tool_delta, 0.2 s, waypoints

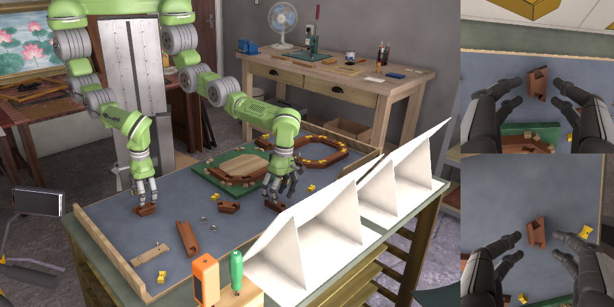R -291 675 1014, -5 100 7, -49 -9 87, 50, tips 18 -33 147, 18 33 147, -18 33 147, -18 -32 146. L 146 694 1029, -6 100 -6, -73 -8 -67, 49, tips 18 33 146, 18 -32 146, -18 -33 146, -18 33 147. Base. Camera 1633, -1 46 89, 100 2 0

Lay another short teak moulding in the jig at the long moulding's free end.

R499499515500500492501t500500500i500500499m500501500r500500500 L500500499500500500500t500500500i500499500m500500500r500500500 B500500500
